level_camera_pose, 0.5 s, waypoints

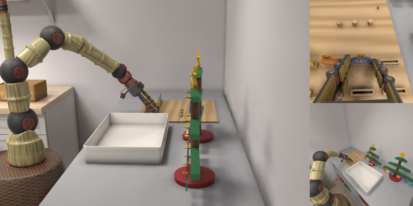R -20 529 1825, 64 76 -6, -10 0 -99, 47. Base. Camera 1410, -1 26 97, 100 3 0
R495632706564576494490500401047 B500500500

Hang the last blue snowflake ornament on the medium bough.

R495604704564576493490500401043
